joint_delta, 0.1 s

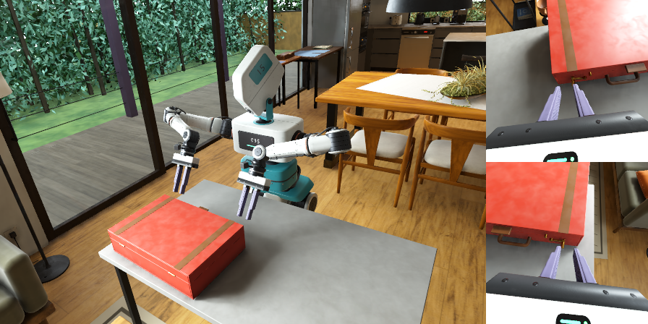R joints 123 62 -113 133 -105 71 74, 464 -228 894, 54 4 -84, 0 -100 -5, 32. L joints 126 42 -116 129 -103 69 -91, 468 150 894, 54 -2 -84, -1 -100 2, 32. Torso joints 227. Base. Camera 1317 820 1672, -71 -55 -45, -58 81 -7

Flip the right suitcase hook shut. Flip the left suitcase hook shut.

R488464491503480501539500 L485457499491493511527500 B500500500
